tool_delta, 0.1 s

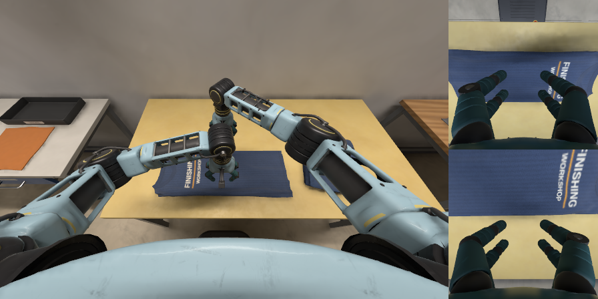R -5 533 425, 0 100 0, -100 0 0, 52, tips 18 -34 131, 19 34 131, -19 33 131, -19 -34 131. L -7 532 227, 0 100 0, -100 0 1, 52, tips 18 34 131, 19 -34 131, -19 -34 131, -19 34 131. Base. Head 0 57. Camera 741, 0 84 54, 100 0 0

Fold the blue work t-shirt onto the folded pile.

R501501527500500500501t500501500m500500500r500500500 L500499526500500500501t500500500i500500500m500499500r500500500 B500500500 E499500
